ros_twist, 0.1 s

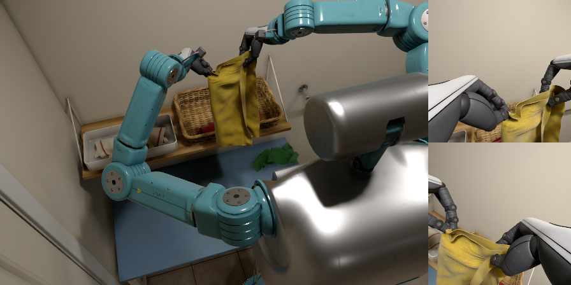R 459 78 792, -3 34 -94, 100 7 0, 0, tips 16 43 122, 22 54 126, 6 53 124. L 451 191 792, 5 -67 -75, -100 -7 0, 0, tips 16 -46 122, 22 -55 125, 6 -50 124. Base. Camera -244 346 1386, 60 -14 -79, -27 -96 -3

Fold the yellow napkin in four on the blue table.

right_twist: {linear: {x: 0.000, y: 0.000, z: 0.000}, angular: {x: 0.00, y: 0.00, z: 0.00}}
right_gripper: {position: 0.000}
right_thumb: {thumb_x: 0.000, thumb_y: 0.000, thumb_z: 0.000}
right_index: {index_x: 0.000, index_y: 0.000, index_z: 0.000}
right_middle: {middle_x: 0.000, middle_y: 0.000, middle_z: 0.000}
left_twist: {linear: {x: 0.000, y: 0.000, z: 0.000}, angular: {x: 0.00, y: 0.00, z: 0.00}}
left_gripper: {position: 0.000}
left_thumb: {thumb_x: 0.000, thumb_y: 0.000, thumb_z: 0.000}
left_index: {index_x: 0.000, index_y: 0.000, index_z: 0.000}
left_middle: {middle_x: 0.000, middle_y: 0.000, middle_z: 0.000}
cmd_vel: {linear: {x: 0.000, y: 0.000}, angular: {z: 0.00}}
